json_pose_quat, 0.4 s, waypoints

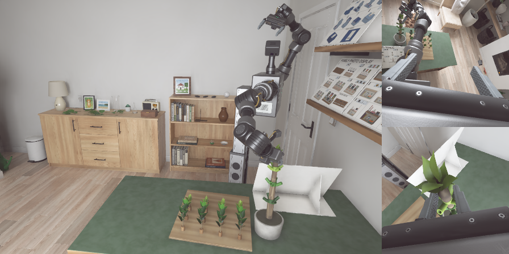R 199 -752 1179, 33 71 -62, 91 -42 0, 31. L 32 -176 1772, -32 -74 -59, -93 13 35, 110. Base. Camera 248 -1785 1627, -39 87 -29, 91 41 1
{"right": {"position": [0.199, -0.752, 1.179], "rotation": [0.235, -0.756, -0.486, -0.369], "gripper": 0.031}, "left": {"position": [0.032, -0.176, 1.772], "rotation": [0.424, 0.642, -0.619, 0.156], "gripper": 0.110}, "base": [0.000, 0.000, 0.000]}

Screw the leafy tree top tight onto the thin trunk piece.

{"right": {"position": [0.198, -0.752, 1.179], "rotation": [0.227, -0.768, -0.469, -0.373]}, "left": {"position": [0.030, -0.176, 1.772], "rotation": [0.424, 0.642, -0.620, 0.156]}}
